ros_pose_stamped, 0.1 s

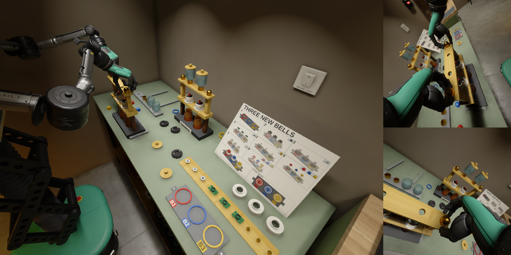R 520 -5 1049, 0 0 -100, 99 -14 0, 33, tips 15 23 124, 24 71 125, 6 71 126, -9 39 64, -21 38 58. L 518 225 1051, 1 0 -100, -33 94 0, 19, tips 15 -30 124, 24 -63 126, 6 -63 125, -10 -42 56, -22 -42 51. Base. Camera 305 -808 1443, 48 61 -62, 80 -59 4
right_pose: {position: {x: 0.5199, y: -0.0050, z: 1.0491}, orientation: {x: -0.755, y: -0.656, z: -0.001, w: 0.000}}
right_gripper: {position: 0.0335}
right_thumb: {thumb_x: 0.0146, thumb_y: 0.0225, thumb_z: 0.1243}
right_index: {index_x: 0.0240, index_y: 0.0707, index_z: 0.1253}
right_middle: {middle_x: 0.0059, middle_y: 0.0712, middle_z: 0.1257}
right_ring: {ring_x: -0.0094, ring_y: 0.0389, ring_z: 0.0640}
right_little: {little_x: -0.0214, little_y: 0.0385, little_z: 0.0580}
left_pose: {position: {x: 0.5178, y: 0.2254, z: 1.0512}, orientation: {x: -0.166, y: 0.986, z: 0.001, w: 0.004}}
left_gripper: {position: 0.0185}
left_thumb: {thumb_x: 0.0149, thumb_y: -0.0298, thumb_z: 0.1245}
left_index: {index_x: 0.0244, index_y: -0.0633, index_z: 0.1257}
left_middle: {middle_x: 0.0062, middle_y: -0.0635, middle_z: 0.1253}
left_ring: {ring_x: -0.0101, ring_y: -0.0422, ring_z: 0.0562}
left_little: {little_x: -0.0217, little_y: -0.0416, little_z: 0.0514}
base: {forward: 0.0000, left: 0.0000, turn_left: 0.000}

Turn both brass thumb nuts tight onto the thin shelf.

right_pose: {position: {x: 0.5201, y: -0.0049, z: 1.0498}, orientation: {x: -0.595, y: -0.804, z: -0.001, w: 0.000}}
right_thumb: {thumb_x: 0.0148, thumb_y: 0.0224, thumb_z: 0.1243}
right_middle: {middle_x: 0.0059, middle_y: 0.0716, middle_z: 0.1257}
right_ring: {ring_x: -0.0094, ring_y: 0.0390, ring_z: 0.0654}
right_little: {little_x: -0.0214, little_y: 0.0386, little_z: 0.0594}
left_pose: {position: {x: 0.5179, y: 0.2251, z: 1.0512}, orientation: {x: -0.166, y: 0.986, z: 0.001, w: 0.005}}
left_gripper: {position: 0.0035}
left_thumb: {thumb_x: 0.0170, thumb_y: -0.0481, thumb_z: 0.1189}
left_index: {index_x: 0.0219, index_y: -0.0533, index_z: 0.1226}
left_middle: {middle_x: 0.0059, middle_y: -0.0556, middle_z: 0.1223}
left_ring: {ring_x: -0.0106, ring_y: -0.0417, ring_z: 0.0566}
left_little: {little_x: -0.0213, little_y: -0.0416, little_z: 0.0514}
base: {forward: -0.0002, left: -0.0001, turn_left: 0.000}
